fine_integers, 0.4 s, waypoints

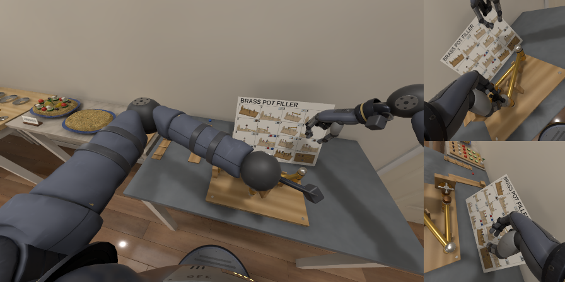R 540 -301 242, 0 0 -100, 70 71 0, 22, tips 15 29 124, 23 66 126, 7 65 125, -10 40 66, -22 39 60. L 373 -103 183, 0 0 -100, -94 34 0, 7, tips 15 -31 124, 15 -62 126, 7 -45 63, -10 -43 56, -22 -42 51. Base. Camera 129 12 610, 67 11 -73, 16 -99 0
54016,-30058,24241,-11960,-29048,4,2187,1498,2851,12424,2336,6550,12560,657,6527,12519,-967,3997,6582,-2166,3908,5960,37264,-10345,18325,-17987,25744,26,739,1540,-3100,12408,1526,-6190,12573,652,-4487,6252,-1025,-4299,5564,-2175,-4171,5104,0,0,0

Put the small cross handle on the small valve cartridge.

54008,-30050,24244,-11961,-29047,7,2191,1493,2807,12418,2338,6581,12562,681,6574,12547,-970,3990,6581,-2153,3916,5959,37109,-10416,16984,-17982,25749,28,0,1537,-3868,12200,1635,-5328,12341,648,-4491,6247,-1051,-4294,5556,-2115,-4093,5111,5,0,-3
